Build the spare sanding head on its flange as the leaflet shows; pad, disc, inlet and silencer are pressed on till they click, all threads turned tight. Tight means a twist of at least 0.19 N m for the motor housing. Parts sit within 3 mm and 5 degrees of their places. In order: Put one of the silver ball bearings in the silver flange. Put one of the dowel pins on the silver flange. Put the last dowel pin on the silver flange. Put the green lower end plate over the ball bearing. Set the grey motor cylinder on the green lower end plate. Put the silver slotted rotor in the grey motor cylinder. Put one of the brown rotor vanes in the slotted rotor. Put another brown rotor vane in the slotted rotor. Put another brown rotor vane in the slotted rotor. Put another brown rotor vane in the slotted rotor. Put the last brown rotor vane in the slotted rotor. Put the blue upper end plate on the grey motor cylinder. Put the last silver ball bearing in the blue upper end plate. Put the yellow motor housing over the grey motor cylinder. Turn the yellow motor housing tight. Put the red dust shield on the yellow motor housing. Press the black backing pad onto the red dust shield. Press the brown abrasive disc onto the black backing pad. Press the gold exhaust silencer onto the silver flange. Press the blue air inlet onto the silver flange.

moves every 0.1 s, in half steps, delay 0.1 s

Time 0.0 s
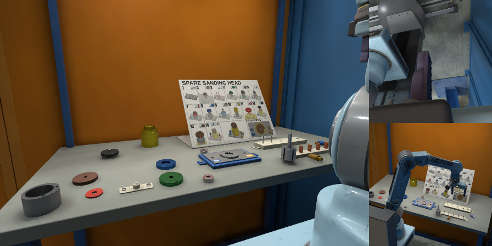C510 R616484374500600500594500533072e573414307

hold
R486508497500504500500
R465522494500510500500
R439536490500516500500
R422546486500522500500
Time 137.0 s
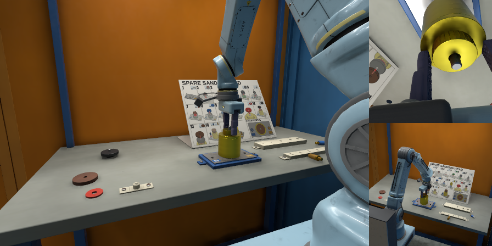C510 R533534399501600500525500403053e539426341

R479500485500386500500
R482500483500388500500
R488500477499390498500
R494500476499388498500
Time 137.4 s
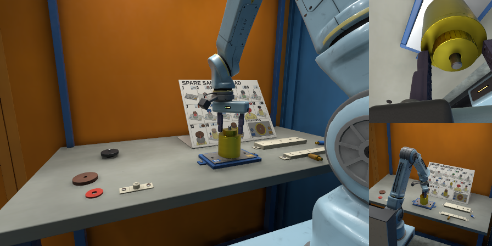C510 R529534395501600500590500456053e543425340

R496500476500388500500
R504500476500388500500e537494495
R509500477500388500500
R513500480500392500500
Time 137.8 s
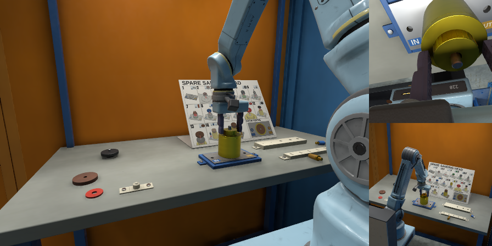C510 R529534390501600501591499541053e550423338

R515500483499394498500
R520500487499394498500
R522500490500392500500
R523500495500394500500
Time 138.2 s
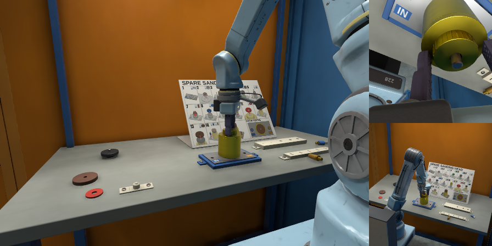C510 R533534386500600501532499595053e557422337

R522500500500398500500
R522502505500398500500
R520502509500396500500
R519500514500394500500
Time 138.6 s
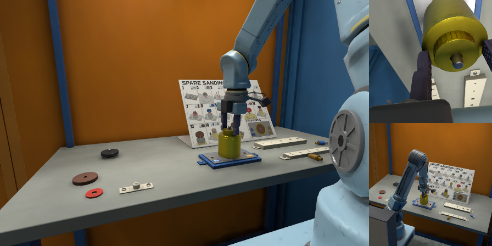C510 R538534387500600501455499589053e566423338

R516500518499396498500
R512500518499406498500
R505500516500422500500e544522519
R502500511500444500500e539520516
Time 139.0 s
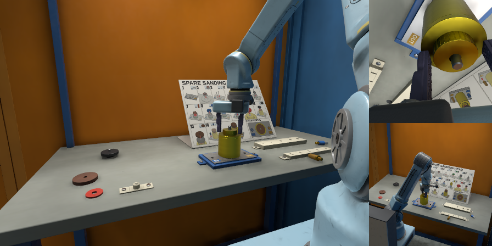C510 R541534390500600501406499533053e575426341

R500502507500470500500e516512511
R495504503498492501460
R496502500500500500460
R497500499500502500460
